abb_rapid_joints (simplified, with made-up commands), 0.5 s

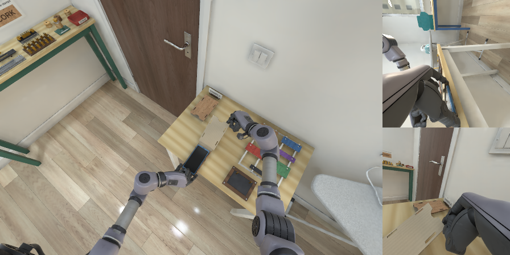R joints 28 -1 50 -129 46 138, 629 -38 94, 4 45 -89, 91 36 22, 0, tips 21 44 80, 20 45 124, 5 43 75, -11 40 66, -27 38 60. L joints -19 2 81 -97 52 8, 363 83 12, 79 -24 -56, 23 97 -9, 51, tips 14 -2 126, 25 -92 128, 5 -43 67, -12 -40 58, -27 -38 54. Torso joints 635. Base. Head 18 65. Camera 218 19 846, 40 13 -91, 31 -95 0
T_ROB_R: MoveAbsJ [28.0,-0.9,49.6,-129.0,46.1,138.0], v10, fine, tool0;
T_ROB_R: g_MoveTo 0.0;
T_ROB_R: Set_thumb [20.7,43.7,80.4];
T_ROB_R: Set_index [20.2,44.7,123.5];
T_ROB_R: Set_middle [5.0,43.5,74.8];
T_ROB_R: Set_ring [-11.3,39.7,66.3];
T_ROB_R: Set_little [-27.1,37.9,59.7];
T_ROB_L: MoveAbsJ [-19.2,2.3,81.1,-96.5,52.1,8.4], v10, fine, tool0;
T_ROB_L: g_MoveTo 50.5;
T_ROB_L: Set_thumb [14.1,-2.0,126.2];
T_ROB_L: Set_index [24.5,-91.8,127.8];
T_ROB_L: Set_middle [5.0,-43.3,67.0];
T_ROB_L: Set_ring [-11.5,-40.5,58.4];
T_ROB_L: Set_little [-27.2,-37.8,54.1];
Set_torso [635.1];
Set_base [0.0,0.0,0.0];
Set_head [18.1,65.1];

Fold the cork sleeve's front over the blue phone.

T_ROB_R: MoveAbsJ [27.5,-1.0,51.2,-129.8,47.2,138.9], v20, fine, tool0;
T_ROB_R: Set_thumb [20.7,44.4,80.6];
T_ROB_R: Set_index [20.2,46.0,123.7];
T_ROB_R: Set_middle [5.0,43.8,75.5];
T_ROB_R: Set_ring [-11.2,39.7,66.2];
T_ROB_R: Set_little [-27.0,38.0,60.1];
T_ROB_L: MoveAbsJ [-19.3,2.3,81.2,-96.5,52.1,8.3], v10, fine, tool0;
T_ROB_L: g_MoveTo 35.3;
T_ROB_L: Set_thumb [15.0,-13.4,127.3];
T_ROB_L: Set_index [23.6,-81.0,128.8];
T_ROB_L: Set_middle [5.0,-44.3,63.1];
T_ROB_L: Set_ring [-11.6,-43.5,55.3];
T_ROB_L: Set_little [-27.5,-39.9,51.2];
Set_base [0.0,0.2,0.0];
Set_head [18.0,65.1];
